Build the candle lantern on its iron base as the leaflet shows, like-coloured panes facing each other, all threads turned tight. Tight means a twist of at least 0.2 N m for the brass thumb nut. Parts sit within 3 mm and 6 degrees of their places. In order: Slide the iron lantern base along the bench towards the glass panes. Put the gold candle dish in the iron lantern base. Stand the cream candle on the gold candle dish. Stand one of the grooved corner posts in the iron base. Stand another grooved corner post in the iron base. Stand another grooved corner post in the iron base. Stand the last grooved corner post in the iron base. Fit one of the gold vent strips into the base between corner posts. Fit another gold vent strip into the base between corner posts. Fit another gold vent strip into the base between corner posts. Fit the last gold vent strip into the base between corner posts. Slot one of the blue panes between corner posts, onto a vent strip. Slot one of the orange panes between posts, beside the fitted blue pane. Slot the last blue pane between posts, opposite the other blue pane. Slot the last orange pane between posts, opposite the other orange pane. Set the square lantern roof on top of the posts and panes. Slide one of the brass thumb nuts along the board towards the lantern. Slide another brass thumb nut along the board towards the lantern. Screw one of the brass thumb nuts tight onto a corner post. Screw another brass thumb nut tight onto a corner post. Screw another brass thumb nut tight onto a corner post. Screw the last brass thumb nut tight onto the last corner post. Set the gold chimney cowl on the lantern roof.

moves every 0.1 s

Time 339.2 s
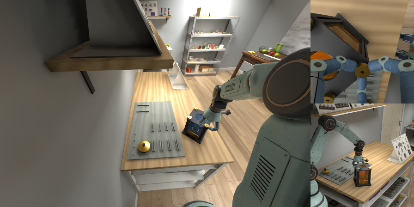C541 R584634350500600499456499410021t500482632i516510632m484509632e565519283 E495541

R500499501500547500500t500505497i492494494m509496495
R500499500500558500500t500504498i492495495m507496496
R500499500500561500500i491495494m507495495
R500499500500561500500t500506497i490495494m508495495
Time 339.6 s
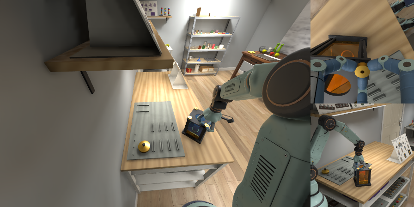C541 R584634350500600499406499467021t500481632i517509632m485509632e565519283 E495541

R500499500500561499500i489494493m509495494
R500499500500561499500
R500499500500560500500
R500499500500559500500
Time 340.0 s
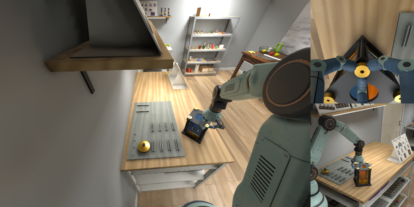C541 R584634350500600499415500553020t500481632i517509632m485509632e565519283 E495541

R500499500500561500500
R499499500500560500500
R499499500500560500500
R499499500500559500500
